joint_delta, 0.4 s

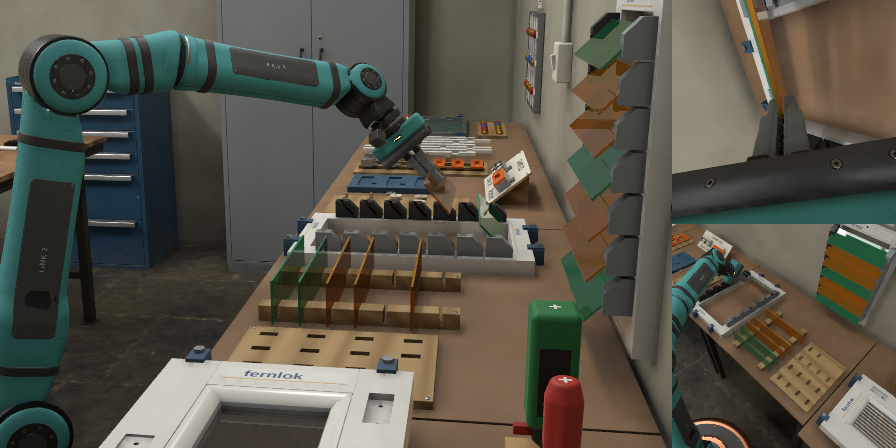R joints -22 7 94 -35 52 -34, 818 191 147, 62 -24 -75, -71 22 -66, 4. Base. Camera 393 -1343 483, 14 96 -26, 99 -15 -1

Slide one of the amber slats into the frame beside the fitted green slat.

R482516519440466568496 B500500500
